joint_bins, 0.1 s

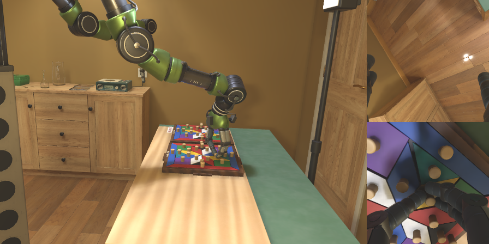R joints 31 18 56 29 -91 62, 484 -418 48, -5 -11 -99, -11 -99 11, 3, tips 0 -11 145, 12 5 145, -12 15 147. L joints 0 37 61 0 -110 0, 727 220 255, 48 0 -88, -88 0 -48, 126, tips 0 75 145, 12 -74 147, -12 -74 147. Torso joints 831. Base. Camera -350 -1049 427, 70 67 -25, 70 -71 4

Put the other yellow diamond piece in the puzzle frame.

128 127 133 128 125 130 21 128 127 128 128 129 128 128 129 128 128 128 128 128 128 128 255 128 128 128 128 128 128 128 128 128 128 128 128 128
